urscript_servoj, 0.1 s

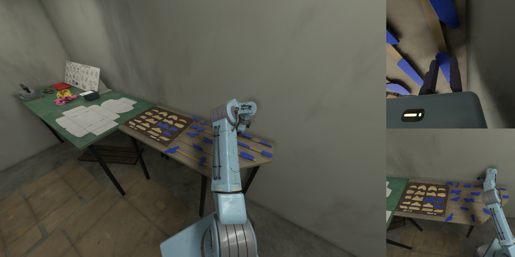R joints 25 58 -46 70 22 74 53, 506 -475 37, 5 -7 -100, 56 -82 8, 23. Torso joints 420. Head -26 38. Camera 17 146 621, 71 -35 -62, -44 -90 0
servoj([0.4310, 1.0130, -0.7996, 1.2251, 0.3811, 1.2999, 0.9207])
rq_move(172)
set_torso([0.420])
set_head([-0.4554, 0.6634])

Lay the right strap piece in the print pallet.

servoj([0.3832, 0.9548, -0.7738, 1.2612, 0.3236, 1.2999, 0.8234])
rq_move(183)
